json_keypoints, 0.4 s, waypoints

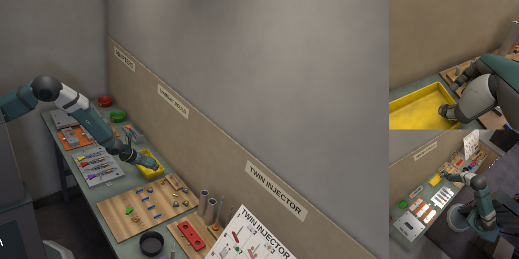R -138 -646 68, 30 -46 -83, -83 -56 0, 17, tips 15 24 124, 15 70 125, 6 44 74. Base. Camera -1097 -74 1069, 63 -53 -57, -58 -81 12
{"arm": {"points": [-174.6, -591.3, 167.9, -122.4, -636.0, 67.7, -153.6, -656.8, 67.8], "thumb": [15.0, 24.3, 124.4], "index": [15.1, 69.9, 125.4], "middle": [6.1, 43.7, 73.9]}, "base": [0.0, 0.0, 0.000]}

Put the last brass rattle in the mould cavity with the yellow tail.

{"arm": {"points": [-175.0, -591.4, 167.4, -122.7, -635.9, 67.3, -154.0, -656.9, 67.3], "thumb": [14.9, 24.8, 124.3], "index": [15.4, 69.2, 125.4], "middle": [6.1, 43.8, 74.2]}, "base": [-105.5, 0.0, 0.000]}
